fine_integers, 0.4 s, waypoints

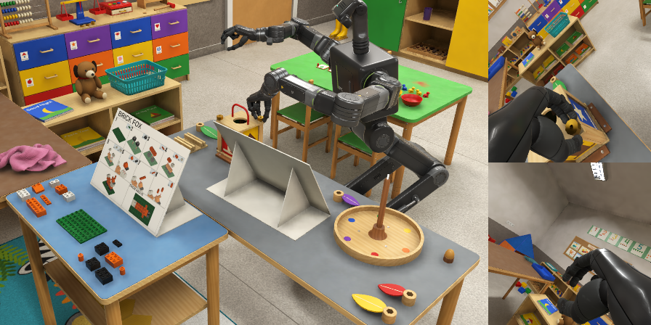R 513 -374 1070, 73 -22 -64, 62 -19 77, 26, tips 15 26 124, 24 67 126, 6 67 126, -10 41 66, -21 40 60. L 494 49 908, 0 1 -100, -32 95 1, 25, tips 16 -26 123, 24 -66 125, 6 -67 125, -10 -41 58, -22 -40 52. Base. Camera 1139 1836 1812, -27 -82 -51, -95 30 2
51338,-37369,107025,18982,14042,6566,2565,1481,2632,12440,2353,6709,12553,578,6685,12557,-1005,4057,6596,-2116,3950,5980,49442,4893,90809,-5122,30995,121,2528,1641,-2630,12349,2373,-6570,12484,585,-6746,12502,-997,-4122,5821,-2218,-4032,5237,0,0,0

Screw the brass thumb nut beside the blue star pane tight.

51386,-37439,107030,18975,14032,6554,2617,1458,2615,12462,2353,6710,12605,575,6689,12554,-1008,4057,6592,-2176,3926,5907,49428,4730,90808,-15387,27441,76,2732,1540,-2522,12449,2371,-6742,12511,584,-6824,12481,-997,-3975,6163,-2119,-4005,5465,-15,30,2
